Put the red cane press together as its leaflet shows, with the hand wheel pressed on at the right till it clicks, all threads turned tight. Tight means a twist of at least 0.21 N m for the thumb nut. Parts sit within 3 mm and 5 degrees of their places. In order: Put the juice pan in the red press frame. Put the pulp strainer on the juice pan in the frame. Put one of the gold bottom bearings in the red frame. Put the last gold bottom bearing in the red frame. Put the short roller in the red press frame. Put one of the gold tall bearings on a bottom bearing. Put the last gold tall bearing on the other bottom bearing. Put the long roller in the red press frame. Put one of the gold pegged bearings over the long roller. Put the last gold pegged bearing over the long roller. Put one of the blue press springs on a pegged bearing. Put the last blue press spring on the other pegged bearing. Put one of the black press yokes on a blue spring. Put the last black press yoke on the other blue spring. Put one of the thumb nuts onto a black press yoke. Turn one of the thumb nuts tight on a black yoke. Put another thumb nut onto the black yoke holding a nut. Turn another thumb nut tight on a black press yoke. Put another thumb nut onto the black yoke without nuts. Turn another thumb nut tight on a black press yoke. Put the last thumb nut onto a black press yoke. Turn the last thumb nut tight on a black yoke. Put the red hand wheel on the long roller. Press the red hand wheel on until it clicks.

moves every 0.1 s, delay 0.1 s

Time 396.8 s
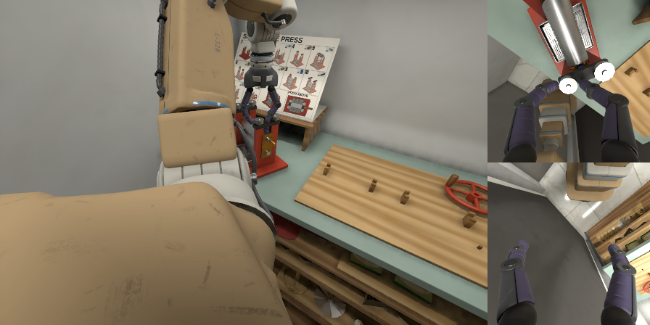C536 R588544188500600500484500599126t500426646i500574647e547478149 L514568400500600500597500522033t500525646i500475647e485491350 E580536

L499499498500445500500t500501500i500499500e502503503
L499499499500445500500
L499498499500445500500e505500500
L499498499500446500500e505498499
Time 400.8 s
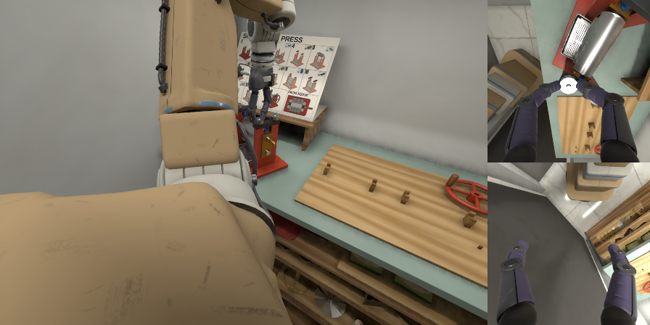C537 R588544188500600500484500599126t500426646i500574647e547478149 L514568400499600500558500581021t500519645i500482646e487489347 E580536

L499498498500518500500
L499497498500518500500e501502502
L499497498500516500500
L499498498500511500500
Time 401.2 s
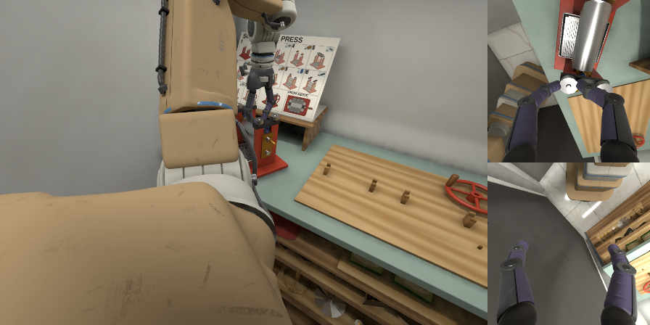C537 R588544188500600500484500599126t500426646i500574647e547478149 L514568400499600500578500563021t500519645i500481646e486489348 E580536

L499497498500508500500
L499498498500499500500
hold
hold
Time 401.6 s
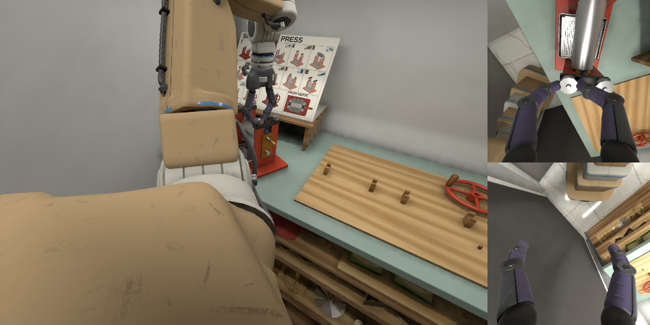C537 R588544188500600500484500599126t500426646i500574647e547478149 L514568400499600500580501560021t500519645i500481646e487489348 E580536

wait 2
Lt500477489i500534482
Lt500490496i500516494
Lt500501500i500499500
Lt500503500i500497500
Lt500504500i500495500
Lt500506500i500493500
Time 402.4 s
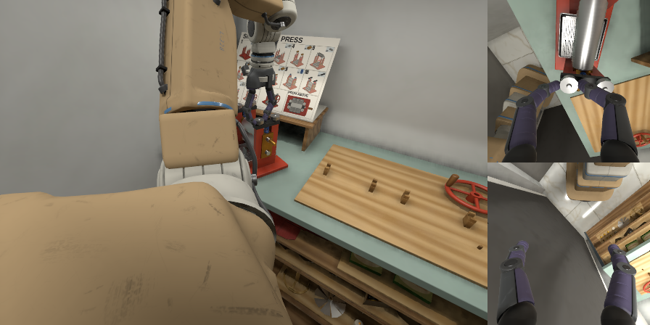C536 R588544188500600500484500599126t500426646i500574647e547478149 L514568400499600500580501559026t500522646i500479646e487489348 E580536

Lt500506500
Lt500504500
L499498499
L501490499
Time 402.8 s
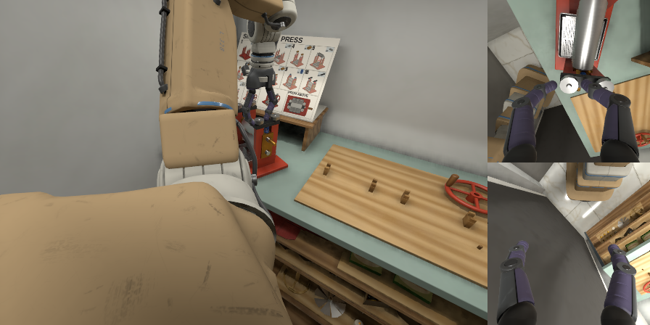C536 R588544188500600500484500599126t500426646i500574647e547478149 L514568400499600500581501559038t500528646i500473646e487489348 E580536

L504481499t500501500i500498500e510498498
L516479498501498500500e517499499
L530483498502496500500
L539491498502494500500
